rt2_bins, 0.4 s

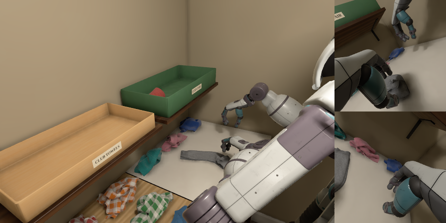R 499 -297 907, 5 0 -100, 100 0 5, 40, tips 21 28 153, 30 88 155, 6 88 155. L 400 -75 850, 40 -19 -90, -81 38 -44, 62, tips 21 -17 153, 30 -99 155, 6 -99 155. Base. Camera 81 824 1518, 57 -71 -41, -79 -61 -5

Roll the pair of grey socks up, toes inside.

0 128 128 128 128 128 128 169 128 128 128 128 128 128 128 128 128 140 128 113 143 162 133 111 128 131 128 128 125 128 128 125 128 128 128 128
